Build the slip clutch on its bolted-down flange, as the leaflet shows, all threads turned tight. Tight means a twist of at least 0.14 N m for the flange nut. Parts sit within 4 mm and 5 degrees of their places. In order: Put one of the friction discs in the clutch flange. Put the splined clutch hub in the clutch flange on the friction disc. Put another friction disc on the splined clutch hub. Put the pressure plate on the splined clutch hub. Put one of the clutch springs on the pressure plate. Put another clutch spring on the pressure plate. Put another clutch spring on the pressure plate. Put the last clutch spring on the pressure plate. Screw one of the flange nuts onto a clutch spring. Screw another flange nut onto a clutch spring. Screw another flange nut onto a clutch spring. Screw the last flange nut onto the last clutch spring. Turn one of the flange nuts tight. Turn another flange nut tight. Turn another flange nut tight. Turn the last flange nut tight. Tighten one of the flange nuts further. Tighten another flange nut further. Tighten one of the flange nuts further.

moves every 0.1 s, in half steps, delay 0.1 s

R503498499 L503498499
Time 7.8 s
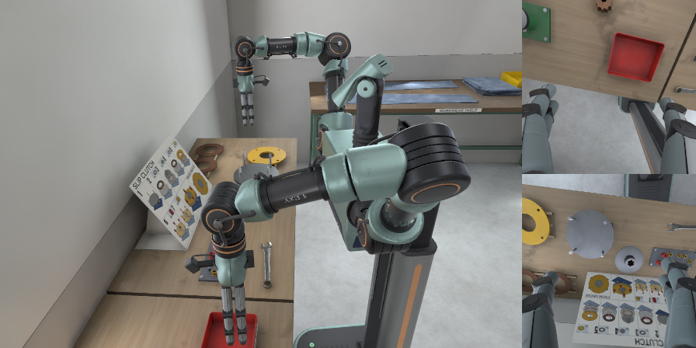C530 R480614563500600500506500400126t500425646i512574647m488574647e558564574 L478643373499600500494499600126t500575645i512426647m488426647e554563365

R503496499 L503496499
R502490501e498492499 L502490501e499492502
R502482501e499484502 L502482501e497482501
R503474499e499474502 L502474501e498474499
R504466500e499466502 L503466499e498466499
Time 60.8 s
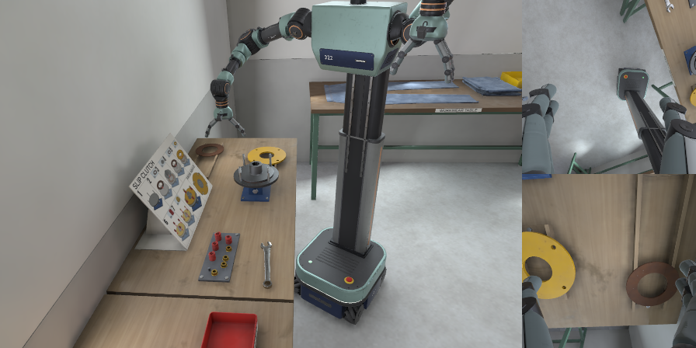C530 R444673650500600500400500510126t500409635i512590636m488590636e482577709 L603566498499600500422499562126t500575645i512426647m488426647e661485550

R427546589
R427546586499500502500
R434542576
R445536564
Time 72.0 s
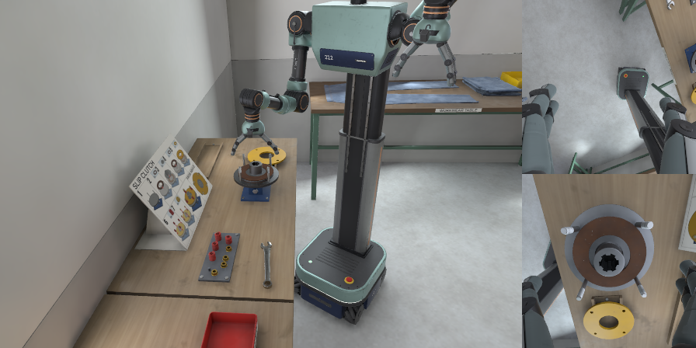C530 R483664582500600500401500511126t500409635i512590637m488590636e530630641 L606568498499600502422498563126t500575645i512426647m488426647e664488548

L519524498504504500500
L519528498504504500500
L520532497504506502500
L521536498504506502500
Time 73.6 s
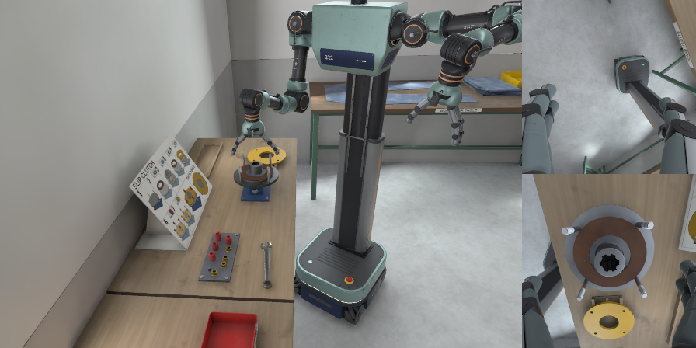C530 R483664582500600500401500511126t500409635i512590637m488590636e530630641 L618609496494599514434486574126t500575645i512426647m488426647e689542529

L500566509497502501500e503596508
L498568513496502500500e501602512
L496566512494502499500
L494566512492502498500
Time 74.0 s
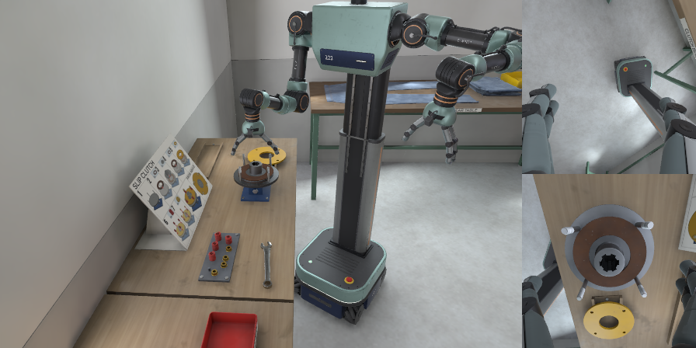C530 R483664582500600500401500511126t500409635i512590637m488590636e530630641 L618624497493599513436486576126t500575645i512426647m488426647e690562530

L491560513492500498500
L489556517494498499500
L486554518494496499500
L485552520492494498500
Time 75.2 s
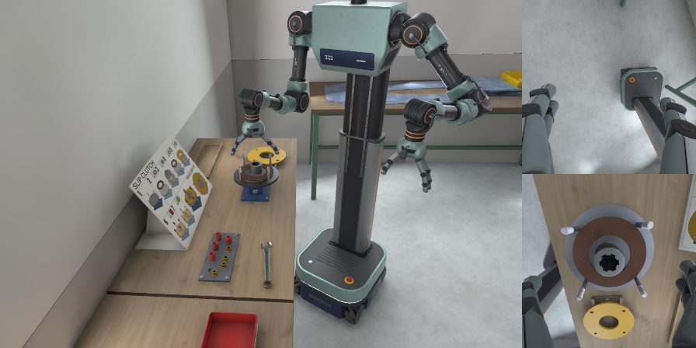C530 R483664582500600500401500511126t500409635i512590637m488590636e530630641 L609656507497600501428497570126t500575645i512426647m488426647e674612552

L486518522498492499500
L487514520498492499500
L490512520499494497500
L491508518501494498500
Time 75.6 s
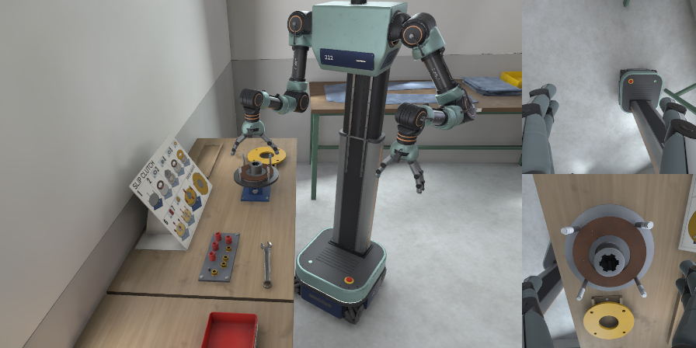C530 R483664582500600500401500511126t500409635i512590637m488590636e530630641 L606660511498600500424499565126t500575645i512426647m488426647e668619559

L492506516501496498500
L494504512500496500500
L495502509498496499500
L498502508
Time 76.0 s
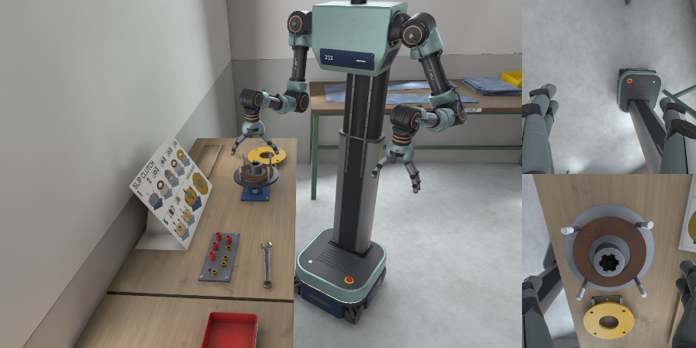C530 R483664582500600500401500511126t500409635i512590637m488590636e530630641 L604662514499600500422499563126t500575645i512426647m488426647e664623563

hold
hold
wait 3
L500496504
hold
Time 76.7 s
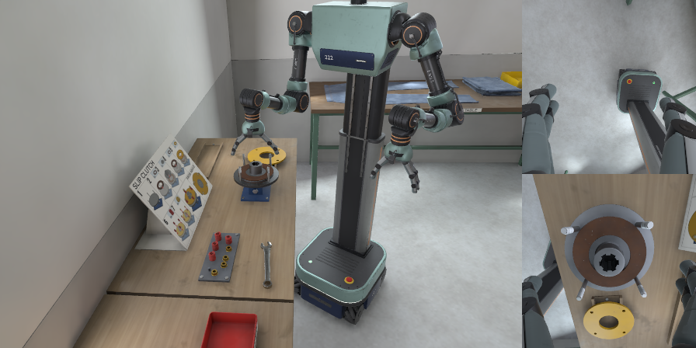C530 R483664582500600500401500511126t500409635i512590637m488590636e530630641 L604663514500600500421500562126t500575645i512426647m488426647e663624565

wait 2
Rt500501500i500499500
Rt500504503i500496503m500496503
Rt500509507i500490507m500491507
Rt500513509i500487509m500486509
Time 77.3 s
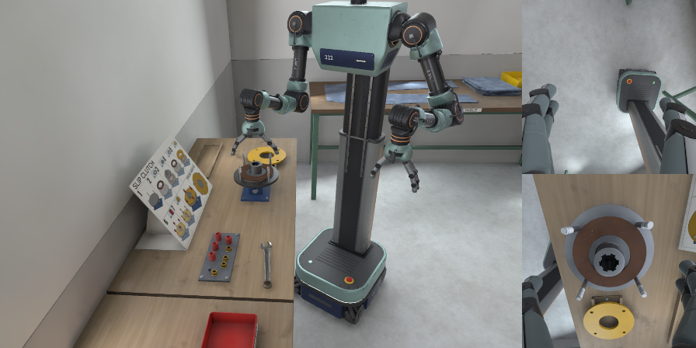C530 R483664582500600500401500511126t500410636i512589637m488589637e530630641 L603662515500600500421500562126t500575645i512426647m488426647e663624565

Rt500512508i500487508m500487508
hold
Rt500504502
hold
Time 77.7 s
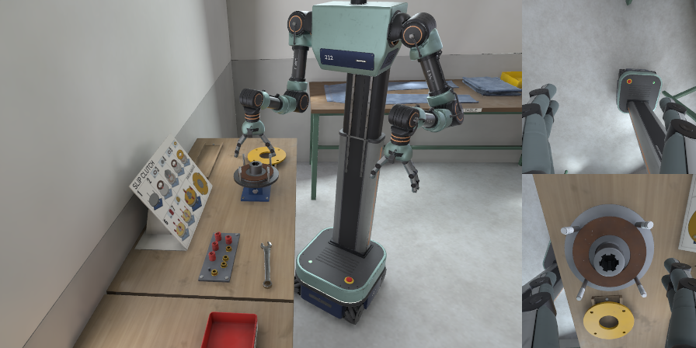C530 R483664582500600500401500511126t500423645i512576646m488576646e530630641 L603662515500600500421500562126t500575645i512426647m488426647e663624565

hold
R492498512500506500500t500507500i500493500m500492500
R482498527500514500500t500512500i500488500m500488500
R470496545500522500500m500489499 L501498503
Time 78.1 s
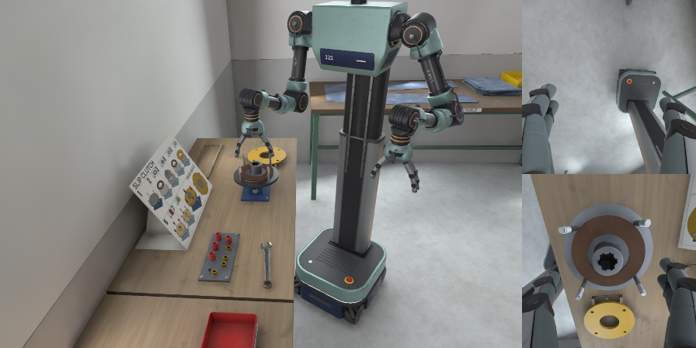C530 R482664583500600501401500514123t500429646i512569647m488569647e529630641 L604662515500600500421500562126t500575645i512426647m488426647e663624565

R463494564500532500500t500509499i500490499m500489499
R468494585500542500500t500506499i500490499m500489500
R479494597500548500500t500506499i500489499m500487500
R497494593500544500500t500506500i500488500m500487500
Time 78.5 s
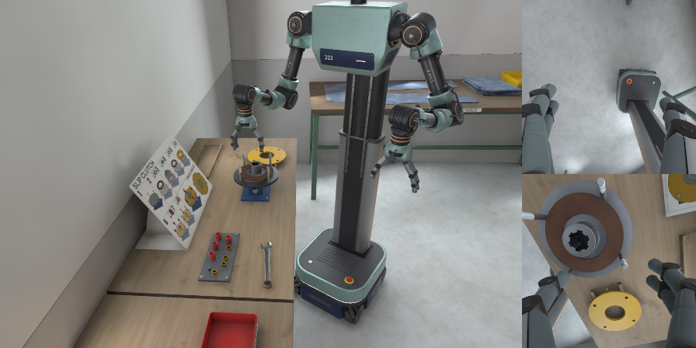C530 R475663597500600501408500539098t500441646i512555647m488555646e519630656 L603662515500600500421500562126t500575645i512426647m488426647e663624565

R513494579500536500500t500507500i500487500m500488500
R519494555500526500500t500508500i500487500m500488500
R516496535500518500500t500508500i500488500m500488500
R507498517t500509500i500488500m500488500
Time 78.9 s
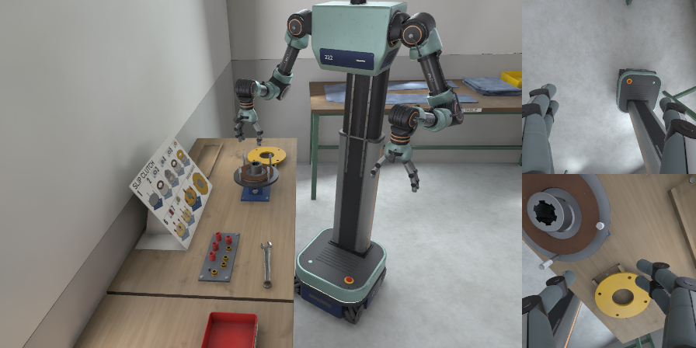C530 R477662612500600500420500560075t500449646i512541646m488540646e513625679 L604662515500600500421500562126t500575645i512426647m488426647e663624565

Rt500509500i500488500m500488500
Rt500509500i500488500m500488500
Rt500511500i500490500m500495500
Rt500512500i500495500m500495500
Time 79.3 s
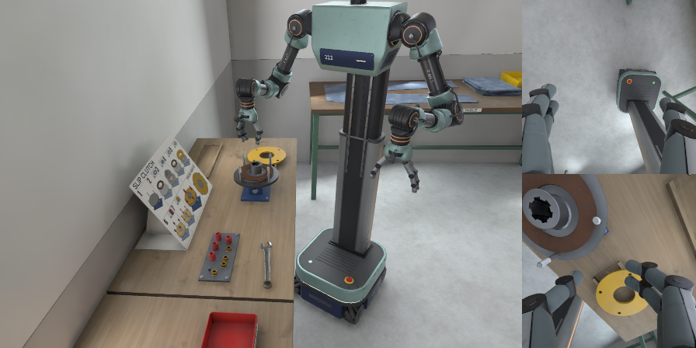C530 R477663613500600500421500561050t500459646i512527646m488526647e512624682 L603662515500600500421500562126t500575645i512426647m488426647e663624565

Rt500512500i500496500m500497500
Rt500512500m500497500
Rt500508498i500491498m500492498
Rt500504500i500499500m500499500 B499500497
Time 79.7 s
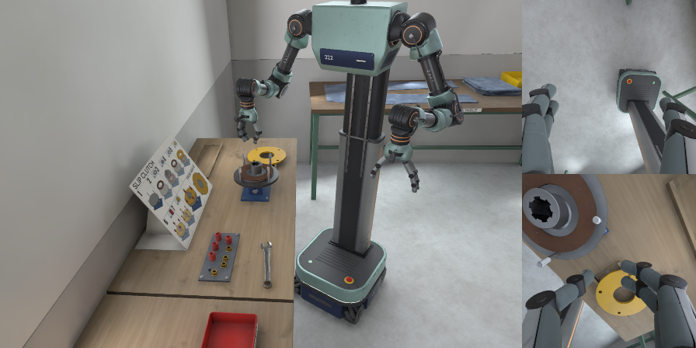C530 R477662613500600500421500561032t500474646i512522646m488523646e512624682 L603662515500600500421500562126t500575645i512426647m488426647e663624565

Rt500508498i500495499m500494499 B498500490
Rt500501501i500504501m500503501 B496501480
Ri500503501 B493502469
B491503460
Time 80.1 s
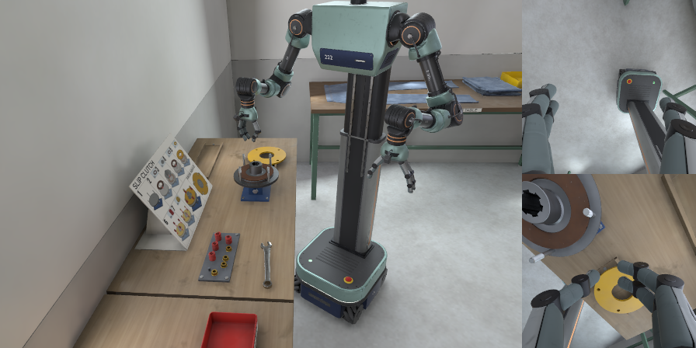C530 R477663619500600501424500564024t500479645i512519646m488520646e514624685 L599662515500600500424500565126t500575645i512426647m488426647e661624563

B489503452
B488503444
B486503437
B485504431
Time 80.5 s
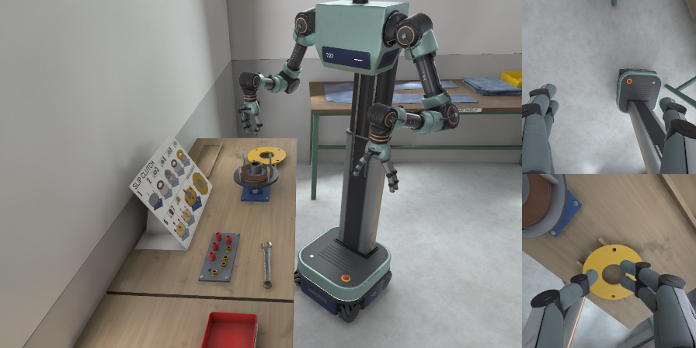C530 R481662640500600500434500575027t500478646i512522647m488522647e525624699 L586662519500600500434500576126t500575645i512426647m488426647e655624557

B484505426
B483505421
B482505418
B482505418
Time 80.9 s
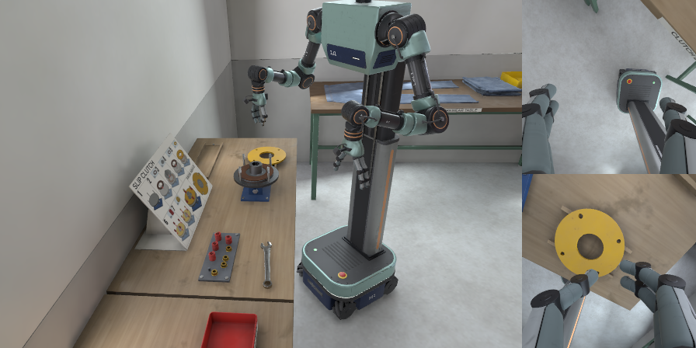C530 R490663669501600500452500588027t500477646i512522647m488522647e546624716 L566662528500600500453500588126t500575645i512426647m488426647e642624551

B482506417
B483506418
R503498499 B483505420
B484504425
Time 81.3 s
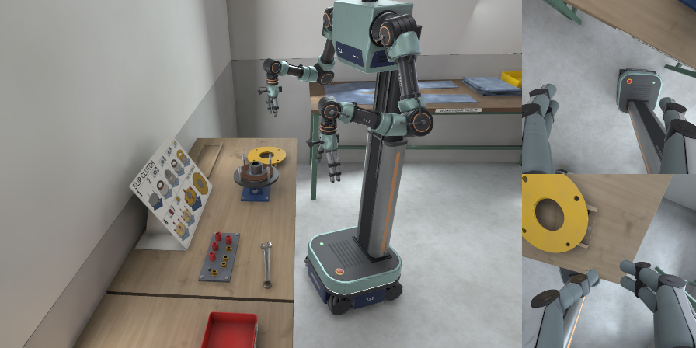C530 R509662698500600500475500597027t500477646i512522647m488522647e574624730 L548662543500600500476500597126t500575645i512426647m488426647e627624546

B484504429
B486504435
B488504442
B489503449
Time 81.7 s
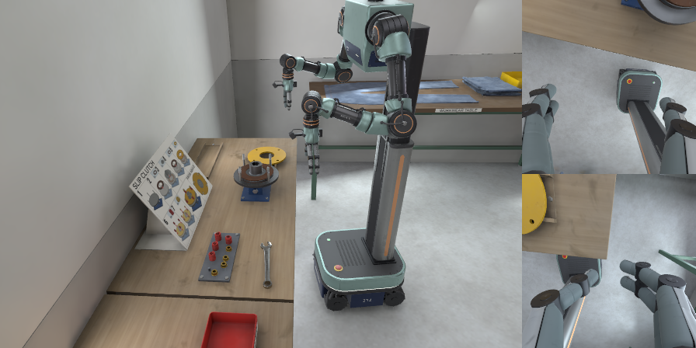C530 R529662718500600500496500600027t500477646i512522647m488522647e601624736 L536662558500600500496500600126t500575645i512426647m488426647e613624545

R501498498500502500500 B490502457
B492502466
B495502476
B497501486
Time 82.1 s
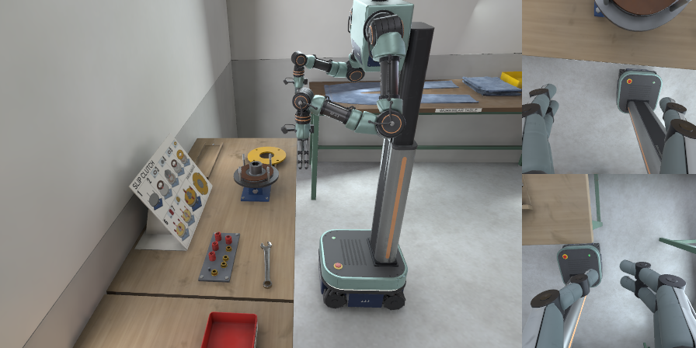C530 R543662728500600500508500600027t500477646i512522647m488522647e618624738 L530662568500600500508500600126t500575645i512426647m488426647e605624546

hold
hold
hold
hold
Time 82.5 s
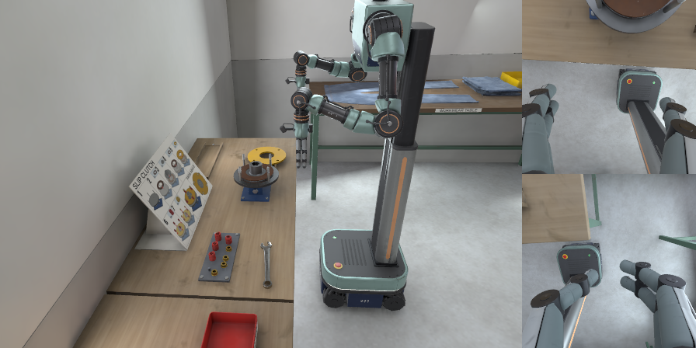C530 R545662729500600500510500599027t500477646i512522647m488522647e621624737 L529662570500600500510500600126t500575645i512426647m488426647e603624547

hold
R494504490497500501500 L495502513503500499500t500498500i500502500m500502500
R481510477493500501500 L484508532507500499500t500490500i500510500m500510500
R463518458490500502500 L466512557513500500500t500488500i500512500m500512500
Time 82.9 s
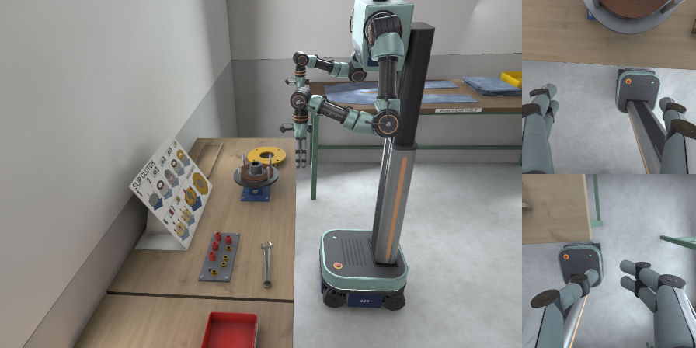C530 R543663727500600498510502599028t500477646i512522647m488522647e620625736 L528663572500600501509499600126t500574646i512427647m488427647e603624548

R448526444486500502500 L454512576516500499500t500489500i500511500m500511500
R436532431483500503500 L444508591520500497500t500492500i500511500m500511500
R430536426480500503500 L442504600523500498500t500494500i500511500m500511500
R430536421479500502500 L440500604523500498500t500495500i500511500m500511500
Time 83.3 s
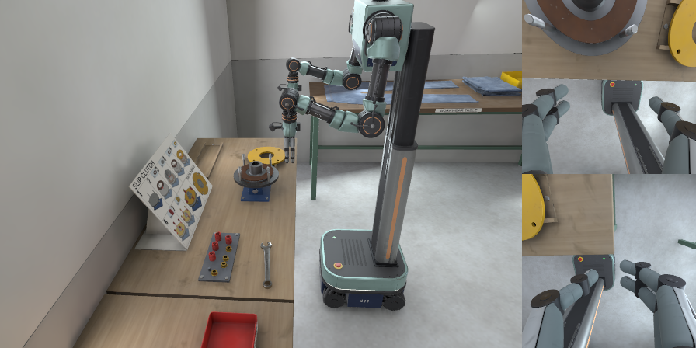C530 R531669715499599487510513599028t500477646i512522647m488522647e611630721 L518665589502599514509486599100t500560646i512443647m488443647e594630566

R428538418479500502500 L440500608525500499500t500494500i500511500m500511500
R428538418479500502500 L439508606525500499500t500493500i500511500m500511500
R428536421480500503500 L443524599523500498500t500492500i500511500m500511500
R428536418479500505500 L446548592521500499500t500492500i500511500m500511500
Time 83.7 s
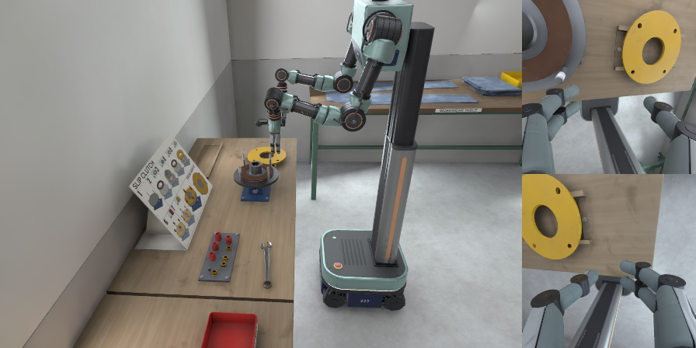C530 R515678697499596472510528595028t500477646i512522647m488522647e597630707 L504667612503595532509468594080t500553646i512456647m488456647e581630584

R430536421479500505500 L455570578518498500500t500491500i500512500m500512500
R436534427480500503500 L464584565516498499500t500491500i500512500m500512500
R446530439483500503500 L474582547512500499500t500491500i500512500m500512500
R467528463489502503500 L485564524506500501500t500490500i500507500m500507500
